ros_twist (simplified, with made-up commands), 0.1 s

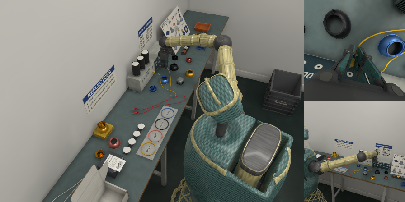R 806 -624 63, -1 -1 -100, -22 98 -1, 11. Base. Camera -127 686 1322, 44 -53 -72, -79 -61 -5

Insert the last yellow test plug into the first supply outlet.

twist: {linear: {x: 0.041, y: 0.026, z: -0.004}, angular: {x: 0.04, y: -0.03, z: -0.04}}
gripper: {position: 0.000}
cmd_vel: {linear: {x: 0.000, y: 0.000}, angular: {z: 0.00}}
